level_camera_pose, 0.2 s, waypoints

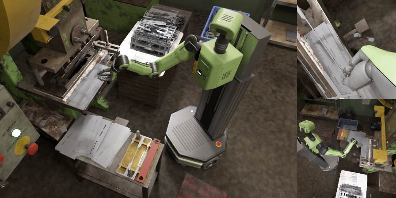R -300 1113 1044, -97 24 3, 24 96 14, 0, tips 17 42 123, 21 53 126, 4 51 123, -12 47 120. Base. Camera 1978, 1 79 61, 100 -1 0
R425778511403524503524596514000t500500500i500500500m500500500r500500500 B500500500

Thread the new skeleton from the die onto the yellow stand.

R425778511403524502524596515000t500526487i498478489m501496498r500499500 B498500517
